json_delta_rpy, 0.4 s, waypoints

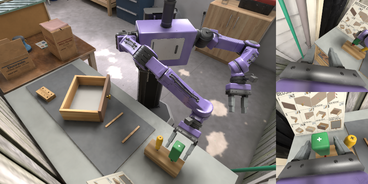R 685 -83 946, 56 -61 -56, -74 -68 -1, 75. L 565 236 1022, 80 -18 -57, -23 -97 0, 45. Base. Camera 938 -313 1624, -66 13 -74, 15 99 4

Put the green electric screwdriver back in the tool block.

{"right": {"position": {"x": -46.3, "y": 50.6, "z": 47.2}}, "left": {"position": {"x": -0.4, "y": 0.3, "z": 0.2}}}
